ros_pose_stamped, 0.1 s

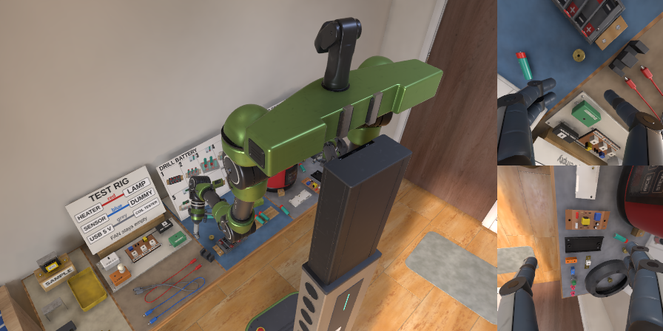R 395 -445 162, 24 -12 -96, 94 29 20, 126, tips 0 -75 146, 12 74 147, -12 74 147. L 474 246 99, 8 -1 -100, -73 68 -6, 71, tips 0 45 146, 12 -44 147, -12 -44 147. Base. Camera -512 609 1409, 62 -40 -67, -55 -83 -2
right_pose: {position: {x: 0.3948, y: -0.4451, z: 0.1618}, orientation: {x: 0.595, y: 0.792, z: 0.025, w: 0.134}}
right_gripper: {position: 0.1261}
right_thumb: {thumb_x: 0.0000, thumb_y: -0.0749, thumb_z: 0.1456}
right_index: {index_x: 0.0115, index_y: 0.0737, index_z: 0.1467}
right_middle: {middle_x: -0.0115, middle_y: 0.0737, middle_z: 0.1467}
left_pose: {position: {x: 0.4744, y: 0.2462, z: 0.0988}, orientation: {x: -0.402, y: 0.915, z: -0.021, w: 0.032}}
left_gripper: {position: 0.0713}
left_thumb: {thumb_x: 0.0000, thumb_y: 0.0449, thumb_z: 0.1456}
left_index: {index_x: 0.0115, index_y: -0.0435, index_z: 0.1467}
left_middle: {middle_x: -0.0115, middle_y: -0.0435, middle_z: 0.1467}
base: {forward: 0.0000, left: 0.0000, turn_left: 0.000}

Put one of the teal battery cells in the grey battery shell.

right_pose: {position: {x: 0.3961, y: -0.4454, z: 0.1611}, orientation: {x: 0.595, y: 0.792, z: 0.025, w: 0.133}}
right_index: {index_x: 0.0115, index_y: 0.0736, index_z: 0.1468}
right_middle: {middle_x: -0.0115, middle_y: 0.0736, middle_z: 0.1468}
left_pose: {position: {x: 0.4752, y: 0.2458, z: 0.0984}, orientation: {x: -0.402, y: 0.915, z: -0.021, w: 0.031}}
left_gripper: {position: 0.0718}
left_thumb: {thumb_x: 0.0000, thumb_y: 0.0455, thumb_z: 0.1456}
base: {forward: 0.0377, left: -0.0426, turn_left: 0.036}
